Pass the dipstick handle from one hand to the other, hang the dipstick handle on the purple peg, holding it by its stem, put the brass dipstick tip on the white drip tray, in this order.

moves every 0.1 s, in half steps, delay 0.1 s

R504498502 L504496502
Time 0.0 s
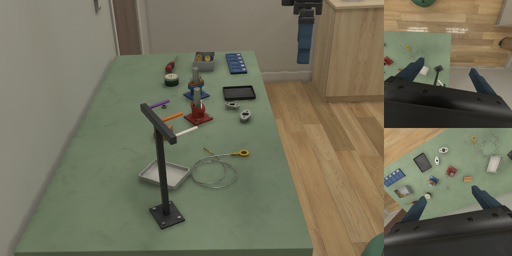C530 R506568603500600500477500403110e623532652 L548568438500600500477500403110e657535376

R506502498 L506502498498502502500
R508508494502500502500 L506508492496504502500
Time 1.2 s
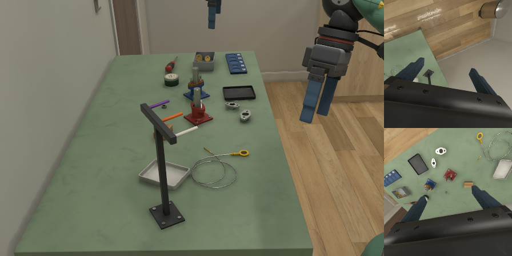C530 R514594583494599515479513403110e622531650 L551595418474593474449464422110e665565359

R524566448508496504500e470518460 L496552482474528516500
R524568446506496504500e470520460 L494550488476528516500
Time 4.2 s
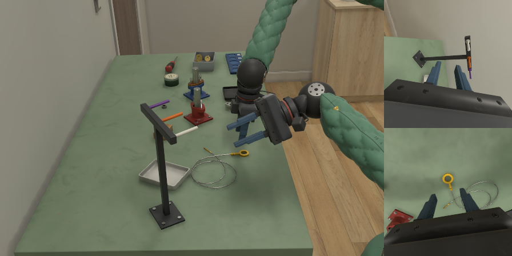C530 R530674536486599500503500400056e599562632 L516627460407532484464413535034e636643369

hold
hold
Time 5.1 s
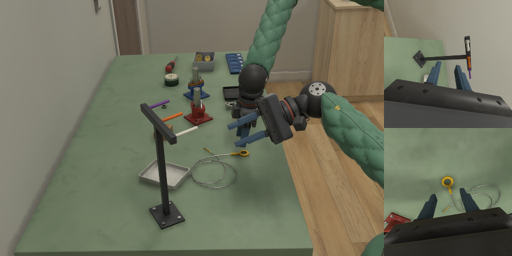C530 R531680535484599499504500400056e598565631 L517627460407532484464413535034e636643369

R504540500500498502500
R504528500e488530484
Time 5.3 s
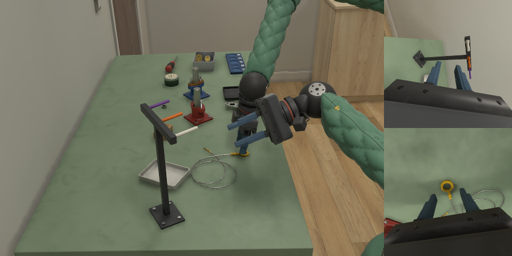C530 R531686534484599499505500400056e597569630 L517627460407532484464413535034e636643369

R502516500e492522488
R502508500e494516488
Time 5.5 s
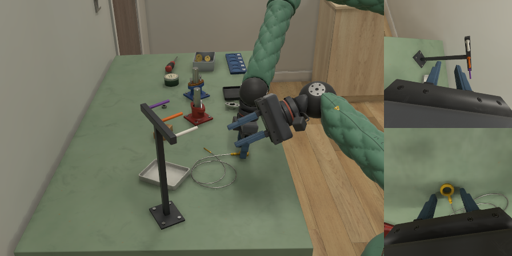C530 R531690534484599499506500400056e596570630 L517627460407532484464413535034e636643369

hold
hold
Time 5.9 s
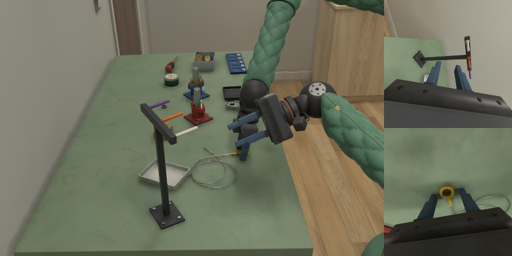C530 R531691534483599499506500400056e596571629 L517627460407532484464413535034e636643369

R502498502500500500460
R502498502500500500460
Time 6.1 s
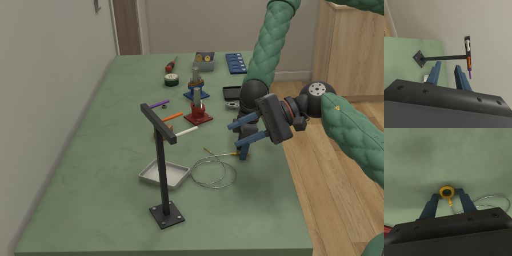C530 R531691534484599499506500400040e596571629 L517627460407532484464413535034e636643369

R502498502500500500468
hold
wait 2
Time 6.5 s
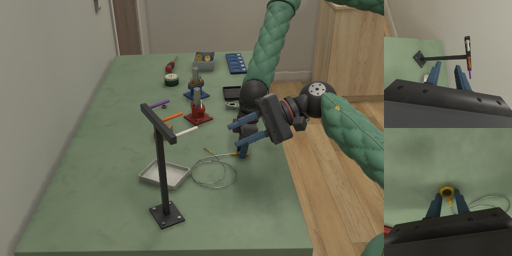C530 R531691534484599499506500400031e596571629 L517627460407532484464413535034e636643369

hold
R502490502498500500500 L506498506498502502500
R502478500 L508498514494506504500
R504464500494504494500 L514502524488510506500
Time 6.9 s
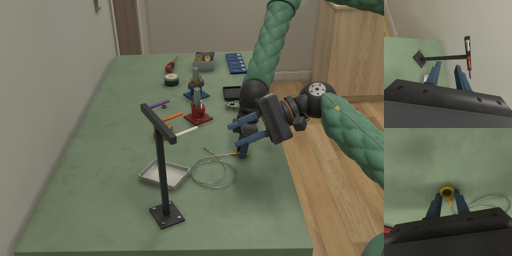C530 R531691534484599499506500400031e596571629 L517627460406531484465413536034e636643369

R506454498488506490500 L518504534482514510500
R506448498482510484500 L522508546478518514500
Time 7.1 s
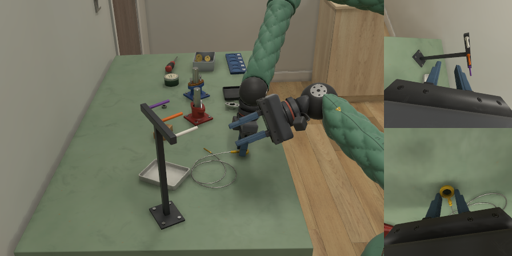C530 R531687534485599497505498400031e596570631 L518628462405529486468414540034e637643368

R504446496478510478500 L524510554474522516500
R504448494478512474500 L524510554472522516500
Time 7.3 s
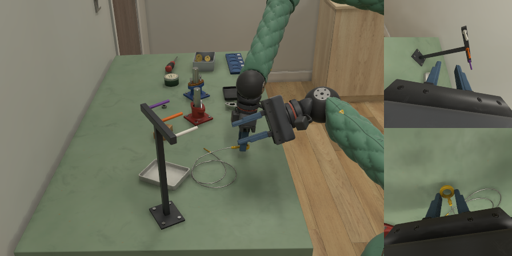C530 R532682534490599492501492400031e597571635 L520629466403524490474416548034e637643368

R506450492478512472500 L526512556472524516500
R506452492478512472500e496544520 L524510554472524516500
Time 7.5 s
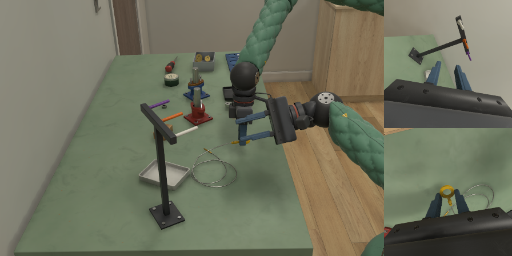C530 R532677533499599484496484401031e598574640 L522630472402518496483420558034e638644368

R506452492478512472500 L524510552472524516500
R504450492480514470500 L524510554472524516500
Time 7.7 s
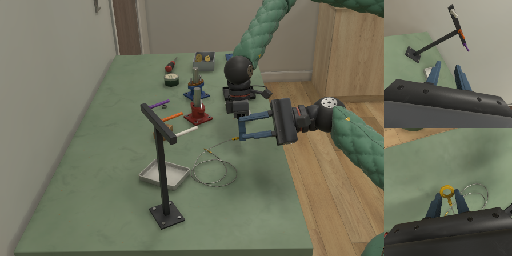C530 R532673532507597477490478403031e598577643 L524632477401512502492426567034e639644367

R504452492482512470500 L522510554474524516500
R504454490482512470500 L520512552474524514500
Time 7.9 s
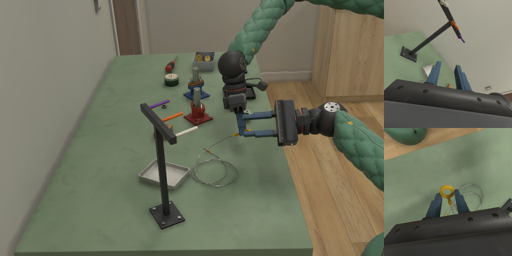C530 R532668531516594469483472406031e598580645 L526633483401507510502433574034e639644367

R504452490484512470500 L520510552472524514500
R502452492486512468500 L518508550472524516500
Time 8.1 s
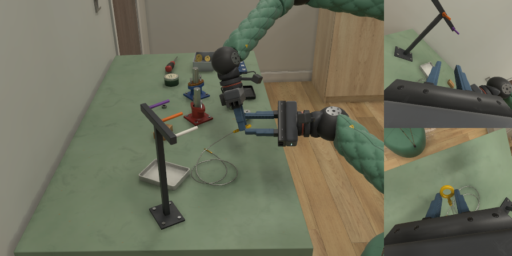C530 R532663530525590463475469408031e598584646 L528635488402503518512441579034e640645367

R502452490486512466500e490534482 L518508550474526516500
R500454490486514468500 L516510548474526516500
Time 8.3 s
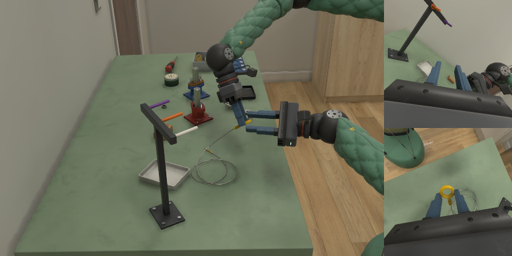C530 R532658529533584457468467411031e597587647 L530636493403500526522450584034e640645367

R500454490488514466500 L516508548474526516500
R498454490490514466500 L516508546474526516500
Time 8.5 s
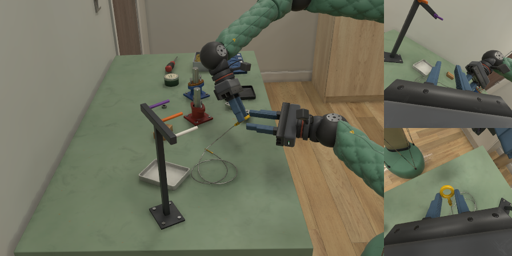C530 R532654528540578452460467414031e597589646 L531637498406498534532459585034e640644367

R498456488492514468500 L512506542474526516500
R498456488492514466500 L510506542474526516500
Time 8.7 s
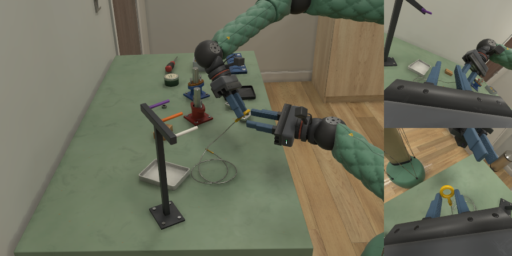C530 R532650527546571447452470418031e596592645 L533638503410496543542469585034e640644367

R498458488494516466500 L508504540474526516500
R494460488494516466500e490528470 L506504538474528516500
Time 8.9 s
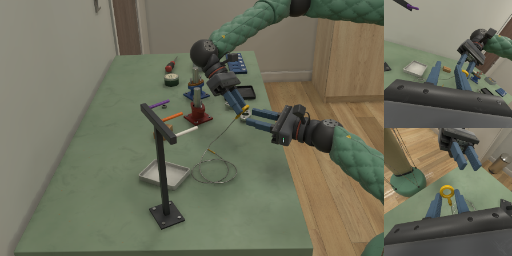C530 R531645525551564443445474421031e595594644 L533639507414495551551479584034e639643367

R494460488496516468500e490522470 L504500534476528516500
R496464490496516470500e490522474 L502500530478524514500
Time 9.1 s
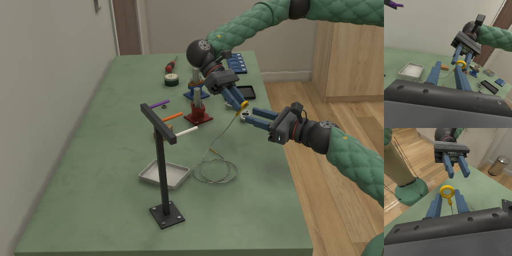C530 R530642524555556439437480425031e595596642 L534640511420496559559490580034e638642367

R496470492498514476500 L500498522482520514500
R498478494498510484500 L500498516488514510500
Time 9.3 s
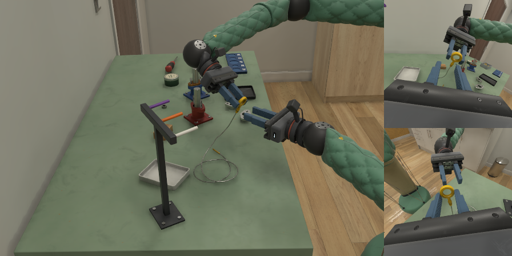C530 R529638523558549435431486429031e594596641 L534640514425497566566499575034e637640368

R500484496500506490500 L500500510492510506500
hold
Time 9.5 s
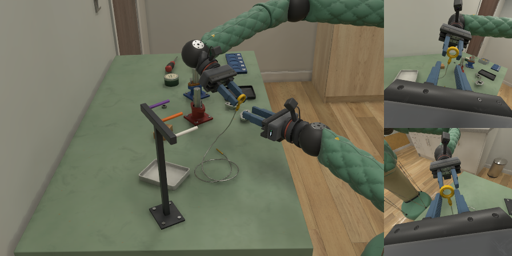C530 R529636522558545432428490431031e594597641 L533641515429497571570506571034e636640368

R502494500500502498500
L504496502
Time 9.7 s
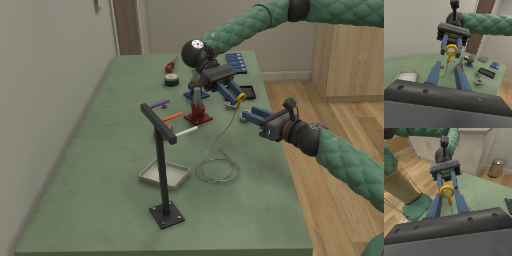C530 R529635522558544432427492432031e594597641 L533641516431497572572508569034e636639368

hold
hold
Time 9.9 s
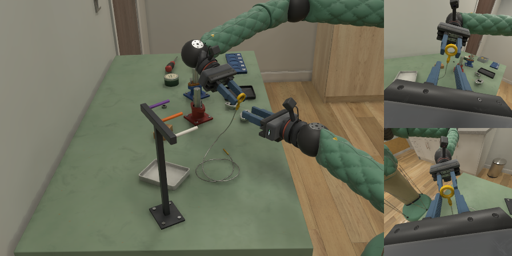C530 R529635522558544431426492433031e594597641 L533641516431497572572508569034e636639368

hold
hold
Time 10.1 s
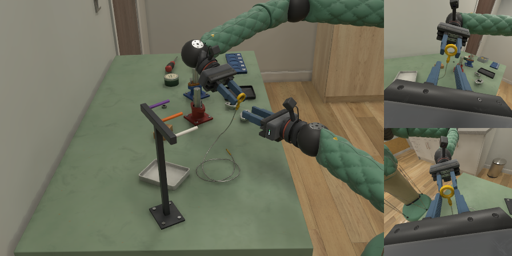C530 R529635522558544431426492433031e594597641 L533641516431497572572508569034e636639368

R504498502 L502496502
hold
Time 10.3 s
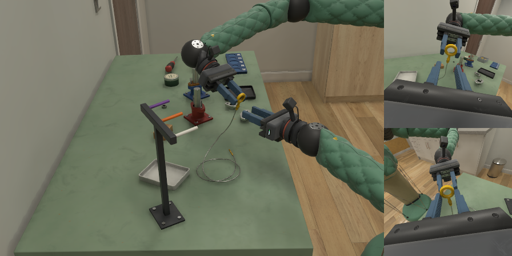C530 R529635522558544431426492433031e594597641 L533641516431497572572507569034e636639368

hold
hold
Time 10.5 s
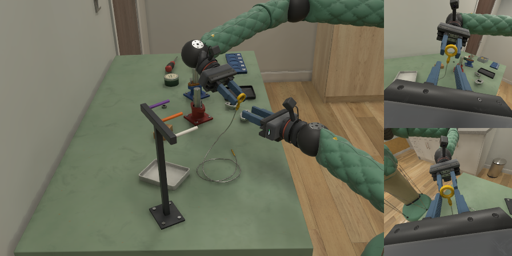C530 R529635522558544431426492433031e594597641 L533641516431497572572507569034e636639368

hold
hold
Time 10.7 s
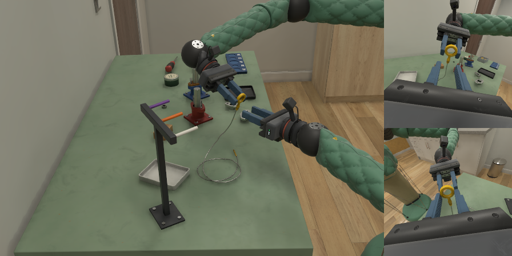C530 R529635522558544431426492433031e594597641 L533641516431497572572507569034e636639368

hold
hold
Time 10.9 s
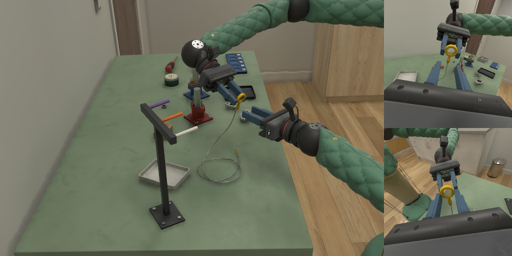C530 R529635522558544431426492433031e594597641 L533641516431497572572507569034e636639368

hold
hold
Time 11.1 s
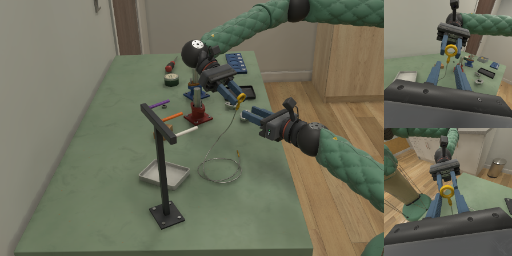C530 R529635522558544431426492433031e594597641 L533641516431497572572507569034e636639368

hold
hold
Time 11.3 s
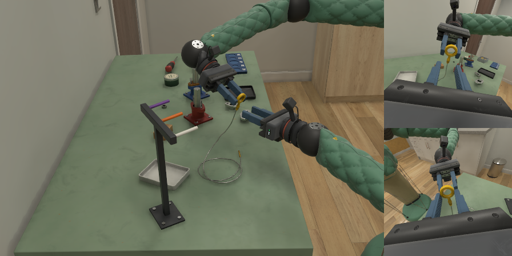C530 R529635522558544431426492433031e594597641 L533641516431497572572507569034e636639368

hold
hold
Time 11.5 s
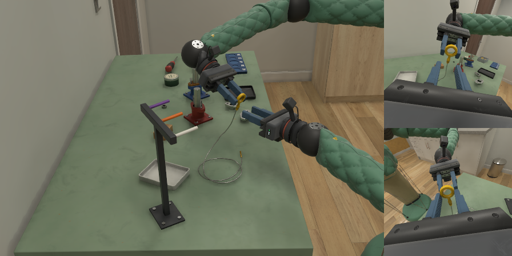C530 R529635522558544431426492433031e594597641 L533641516431497572572507569034e636639368

hold
hold
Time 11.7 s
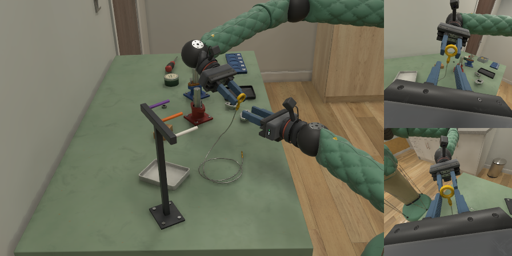C530 R529635522558544431426492433031e594597641 L533641516431497572572507569034e636639368

hold
hold
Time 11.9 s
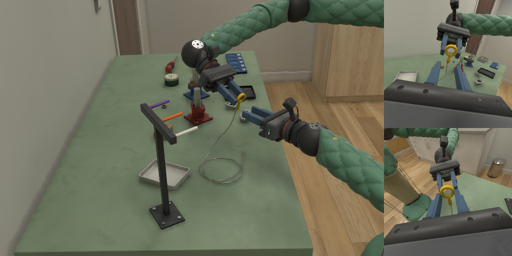C530 R529635522558544431426492433031e594597641 L533641516431497572572507569034e636639368

hold
hold
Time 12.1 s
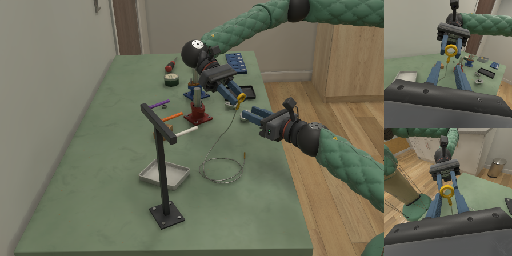C530 R529635522558544431426492433031e594597641 L533641516431497572572507569034e636639368

hold
hold
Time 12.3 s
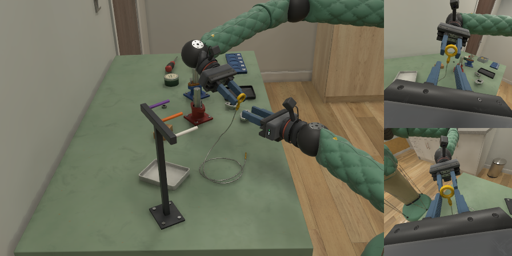C530 R529635522558544431426492433031e594597641 L533641516431497572572507569034e636639368

hold
hold
